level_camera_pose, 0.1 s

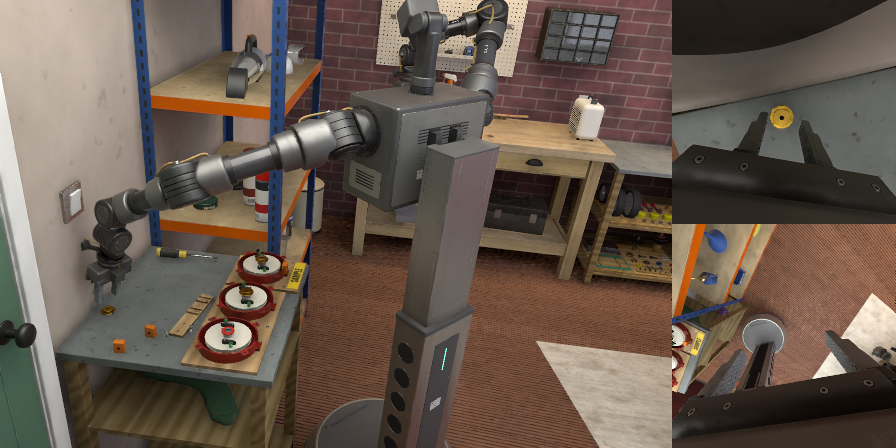R 281 497 1943, 0 100 0, 77 0 64, 110. L -574 894 1294, -22 97 13, 52 1 85, 44. Base. Camera 949, 3 44 90, 100 -7 0
R570624736500600500577500564110 L357724574478597513552501585044 B500500500

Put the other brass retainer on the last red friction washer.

L356724573478597513549500587044
